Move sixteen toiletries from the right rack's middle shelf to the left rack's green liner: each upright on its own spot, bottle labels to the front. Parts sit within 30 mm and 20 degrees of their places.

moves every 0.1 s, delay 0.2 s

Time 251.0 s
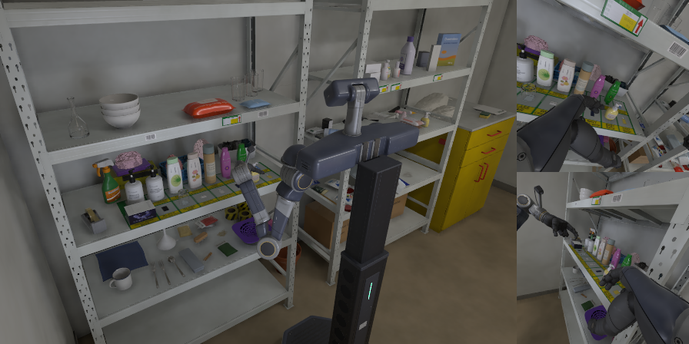C527 R578692653458583464409465523064t515507624i524586626m506586626r490540566l478539560e665711630 L499680605559550564574500432089t515505625i524401626m506401626r490460566l478461559e516722524

B495438500
B495437499
B495436499
B495438500
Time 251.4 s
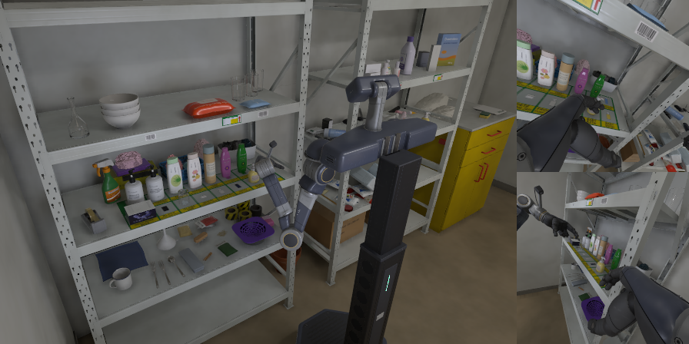C527 R601692666458583464409465523064t515507624i524586626m506586626r490540566l478539560e688711642 L523680617559550564574500432089t515505625i524401626m506401626r490460566l478461559e540722536

B495441500
B496444500
B496449500
B496456500
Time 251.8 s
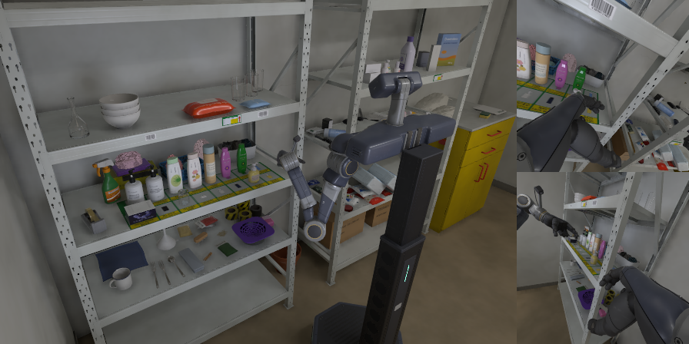C527 R626692679458583464409465523064t515507624i524586626m506586626r490540566l478539560e713711655 L548680631559550564573500432089t515505625i524401626m506401626r490460566l478461559e564722549

B497463499
B498470499
B498479500
B499488500
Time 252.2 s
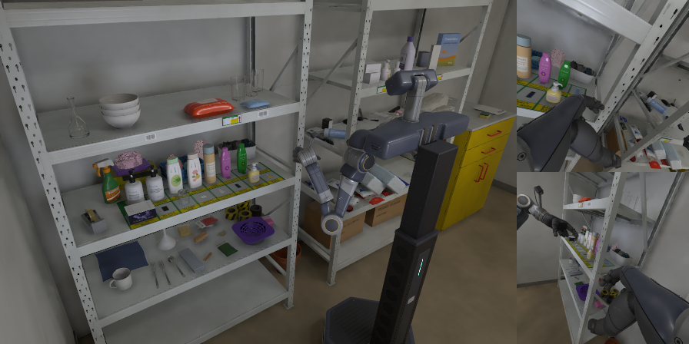C527 R645692689458583464410465524064t515507624i524586626m506586626r490540566l478539560e731711665 L567680641559550564573500432089t515505625i524401626m506401626r490460566l478461559e582722559

B501495500
B503493500
B507485500
B512474500
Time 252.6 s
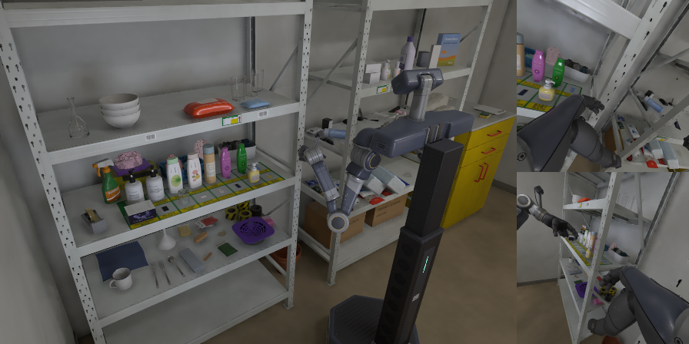C527 R650692692458583464409465523064t515507624i524586626m506586626r490540566l478539560e737711668 L572680644559550564573500432089t515505625i524401626m506401626r490460566l478461559e588722562

B516465500
B519457499
B522451499
B525446499
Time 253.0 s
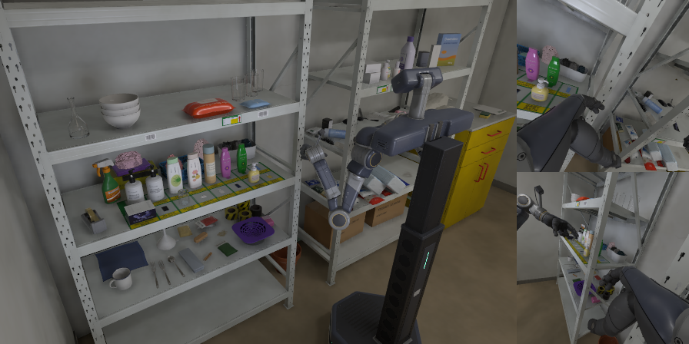C527 R655692700459584464409465523064t515507624i524586626m506586626r490540566l478539560e743711677 L577680652559549564573500432089t515505625i524401626m506401626r490460566l478461559e594722571

B527443500
B527442500
B527442500
B526443499
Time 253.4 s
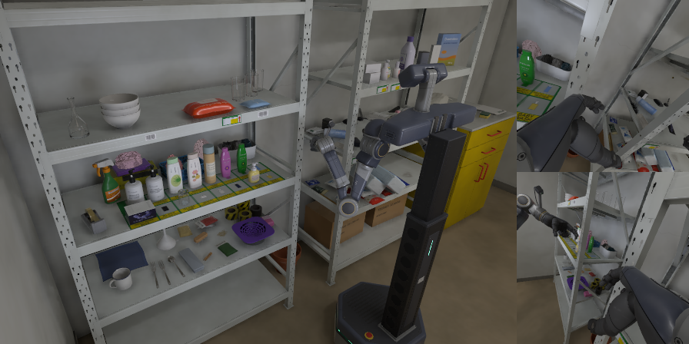C527 R670692723458583464409465524064t515507624i524586626m506586626r490540566l478539560e758711699 L592680675559550563573500432089t515505625i524401626m506401626r490460566l478461559e608722593

B525445499
B523450499
B520457500
B516464500
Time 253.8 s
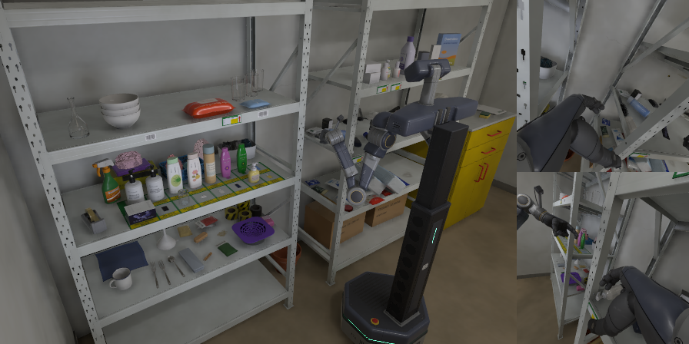C527 R686692747458583464410465524064t515507624i524586626m506586626r490540566l478539560e773711722 L608680699559550563573500432089t515505625i524401626m506401626r490460566l478461559e624722617

B513472500
B509482499
B504492500
hold
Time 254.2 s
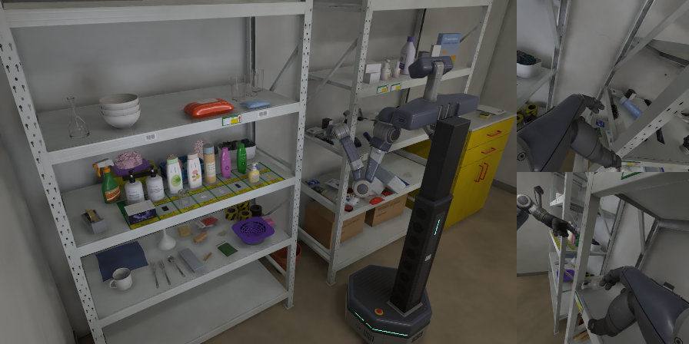C527 R697692762458583464410465524064t515507624i524586626m506586626r490540566l478539560e783711737 L618680715559550563573500432089t515505625i524401626m506401626r490460566l478461559e634722632

hold
hold
hold
hold
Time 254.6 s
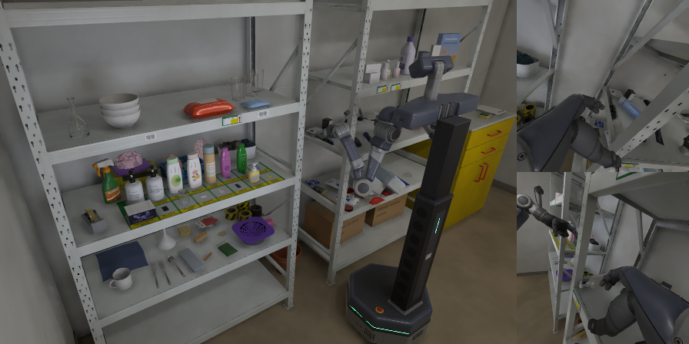C527 R697692763458583464409465524064t515507624i524586626m506586626r490540566l478539560e785711739 L619680716559550563573500432089t515505625i524401626m506401626r490460566l478461559e635722634

R492502503502497501500t500497500i500503500m500503500
R481504503504493502500
R476504502506490503500
R475504502508488503500
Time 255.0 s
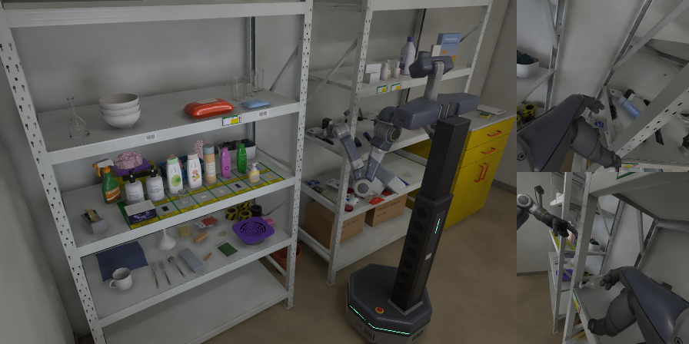C527 R696693764458584464409464522065t515507625i524587626m506587626r490540566l478539560e784711741 L619680716559550563573500432089t515505625i524401626m506401626r490460566l478461559e635722634

R476504503509487504500
R476504503509486505500
R471506503509486504500
R465508504509486504500
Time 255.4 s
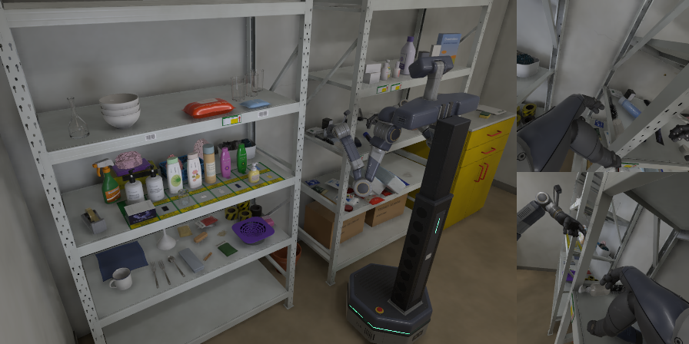C527 R685695766461586466409459501069t515504625i524589626m506589626r490540566l478539560e778709749 L619680716559550563573500432089t515505625i524401626m506401626r490460566l478461559e635722634

R459509505509486505500e472486525
R455510505509486505500
R455511506508486505500
R458510506508486505500
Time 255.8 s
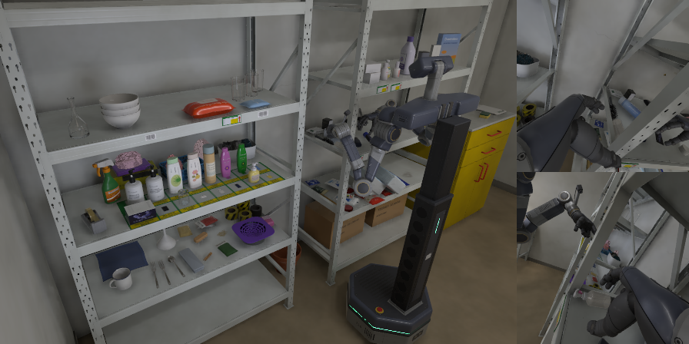C527 R670699768462588469415455475069t515504624i524589626m506589626r490540566l478539560e767704760 L619680716559550563573500432089t515505625i524401626m506401626r490460566l478461559e635722634

R468509505508488504500
R477509504506492503500
R483512503503496502500
R487514503
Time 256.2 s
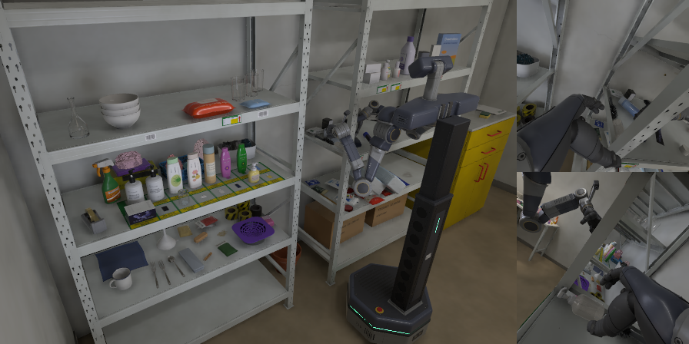C527 R651704772463589472425454452069t515504624i524589626m506589626r490540566l478539560e751697768 L619680716559550563573500432089t515505625i524401626m506401626r490460566l478461559e635722634

R493509502501500500500
R499503500
hold
hold
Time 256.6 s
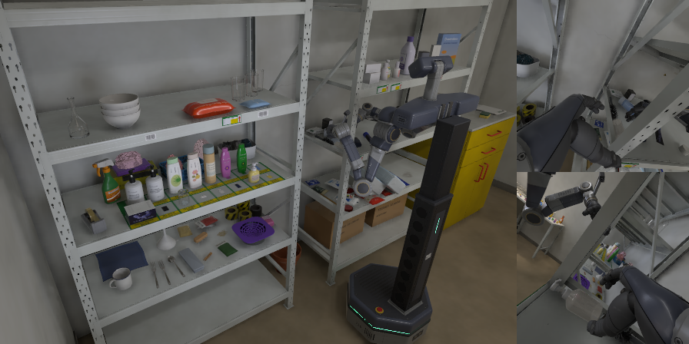C527 R645709773463589473428455448069t515504624i524589626m506589626r490540566l478539560e745696768 L619680716559550563573500432089t515505625i524401626m506401626r490460566l478461559e635722634

R498508495
R494517491500499501500e496504497
R492521491
R492521492
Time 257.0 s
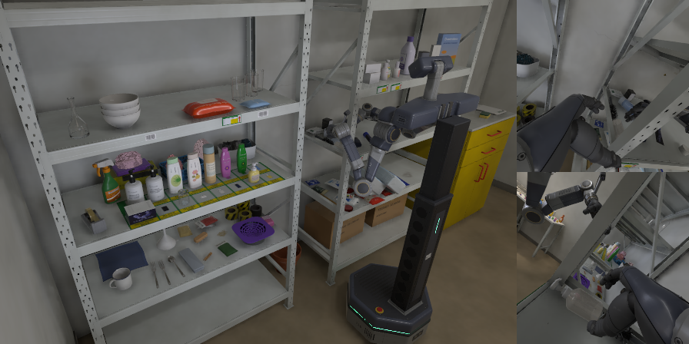C527 R644710773463589474428455448069t515504624i524589626m506589626r490540566l478539560e745697768 L619680716559550563573500432089t515505625i524401626m506401626r490460566l478461559e635722634

R493519493
R494515494
R496511495500500500500
R498508496
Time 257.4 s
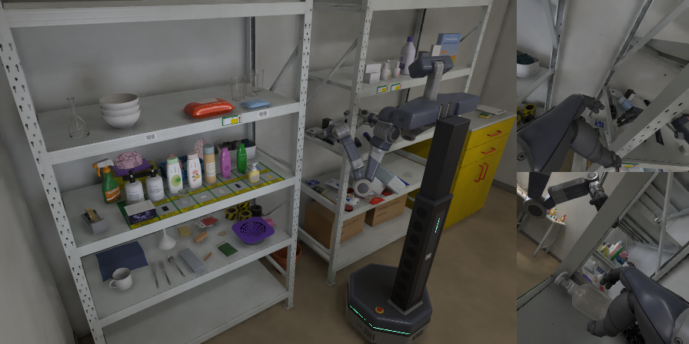C527 R640720769463589473429454447069t515504624i524589626m506589626r490540566l478539560e743700765 L619680716559550563573500432089t515505625i524401626m506401626r490460566l478461559e635722634

hold
hold
R501499500t500504500i500497500m500496500
Rt500505500m500495500
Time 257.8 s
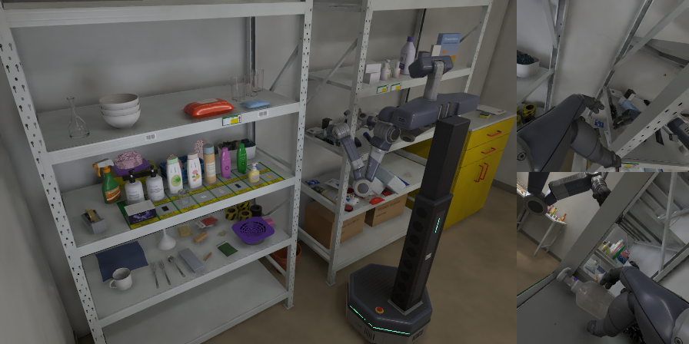C527 R639724768463589473429454447069t515504624i524589626m506589626r490540566l478539560e741701764 L619680716559550563573500432089t515505625i524401626m506401626r490460566l478461559e635722634

Ri500496500m500495500
Rt500504500i500496500m500495500
Rt500504500i500496500m500495500
Rt500504500i500496500m500495500
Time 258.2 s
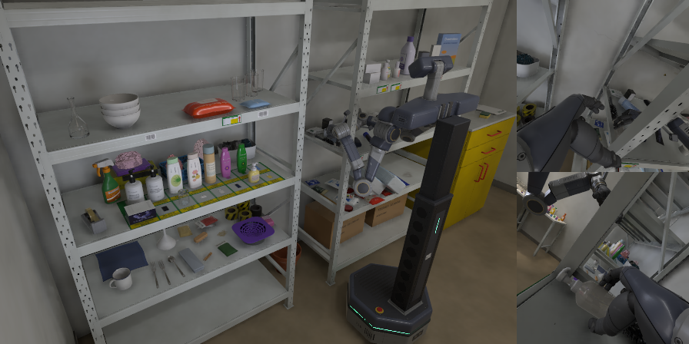C527 R639724768463589473429454447062t515508625i524586626m506584626r490540566l478539560e741701764 L619680716559550563573500432089t515505625i524401626m506401626r490460566l478461559e635722634

Rt500504500i500495500m500494500
Rt500504500i500495500m500500499
Rt500504500i500495500
Rt500499500i500494500m500502500
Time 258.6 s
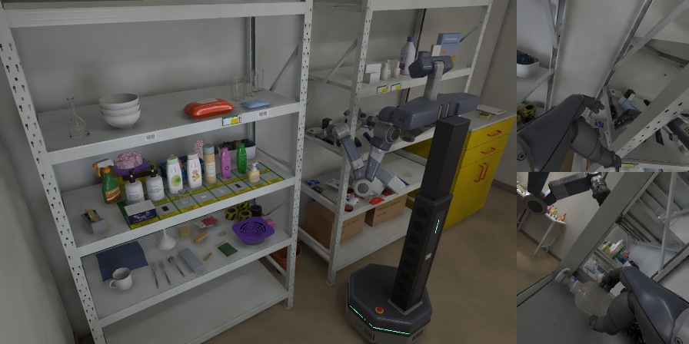C527 R639724768463589473429454447051t515513625i524580626m506578626r490540566l478539560e741701764 L619680716559550563573500432089t515505625i524401626m506401626r490460566l478461559e635722634

Rt500507499i500495499m500495499r500500499l501500499
Rt502523496i499489498m500487498r500500497l501500497
Rt503538490i498483496m499481495
Rt504540488i498481496m499482495r500500497l501500497
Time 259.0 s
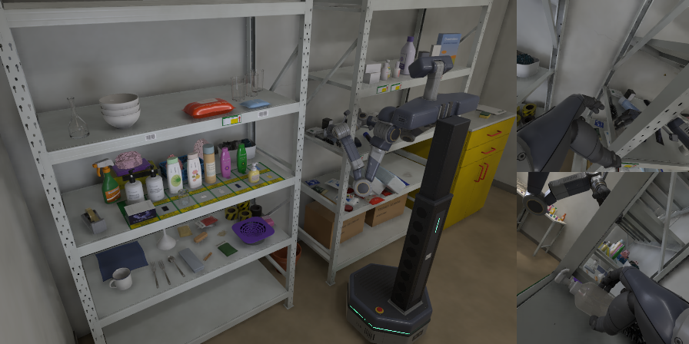C527 R639723768463589473429454447050t515513625i524577626m506579625r490540566l479539560e741701764 L619680716559550563573500432089t515505625i524401626m506401626r490460566l478461559e635722634

Rt504541487i498479495m499480494r500500497l501500497
Rr500500497
Ri498478495r500500497l500500498
R501500499r500500497l500500498
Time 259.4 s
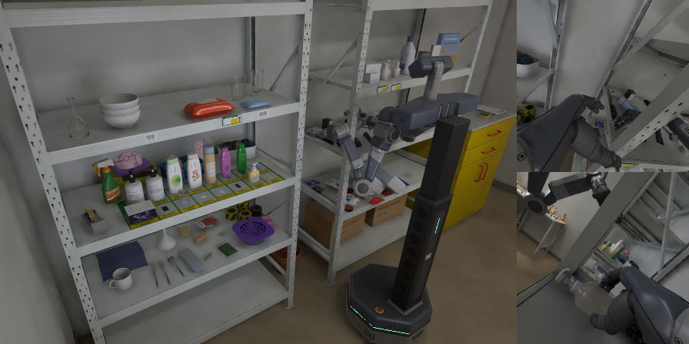C527 R639724768463589473429454447045t515516624i524576625m506576625r490540562l479539556e741701764 L619680716559550563573500432089t515505625i524401626m506401626r490460566l478461559e635722634

hold
Rr500501498l500501498
hold
R501497499 L504501497500502502500t500492500i500507500m500508500
R501492499r499501499l500501499 L510503493500505505500t500494501i500502500m500503500
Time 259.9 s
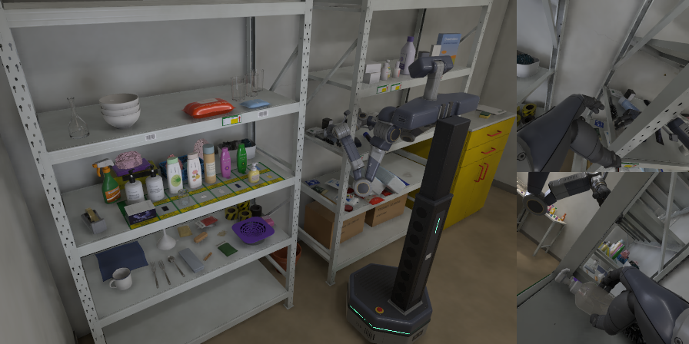C527 R639723768463589473429454447045t515516624i524576625m506576625r491540558l479540552e741701764 L619680716559550563573500432089t515505625i524401626m506401626r490460566l478461559e635722634

R502486500 L514505490501508508500t501474501i499512502m500512500r500499498l501499498
R503481499 L516506489501511510500t500498500i500503500m500504500r500499500l501500500
R503480499498500498500i498479495r500501499l500501499 L516506490500513510500i500501499m500504499
R503484499496500496500 L514505492500514510500t499508498r500500501l500500501
